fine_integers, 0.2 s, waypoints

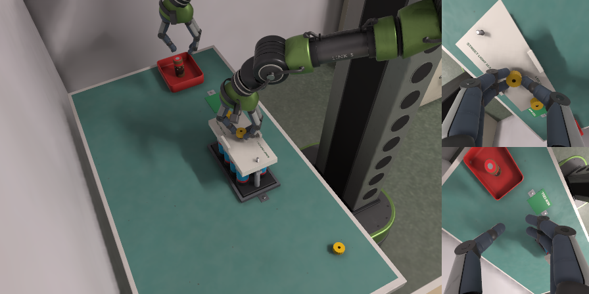R 368 -287 901, 0 0 -100, -85 53 0, 34, tips 0 -26 145, 12 25 147, -12 25 147. L 347 31 842, 0 1 -100, 76 -65 -1, 16, tips 0 17 145, 12 -17 146, -12 -16 146. Base. Camera 635 618 1557, -24 -60 -76, -90 43 -6
36772,-28657,90051,15181,-27480,21,3384,0,-2585,14547,1151,2493,14702,-1152,2525,14694,34674,3069,84187,-28498,-13043,-40,1629,0,1661,14462,1152,-1739,14627,-1151,-1618,14629,0,0,0

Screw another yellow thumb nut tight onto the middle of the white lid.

36768,-28674,90047,15182,-27482,16,3366,0,-2610,14553,1151,2483,14708,-1152,2519,14700,34717,3028,84385,-28511,-13049,-49,167,0,643,14111,1152,-811,14314,-1152,-718,14328,8,-16,-5
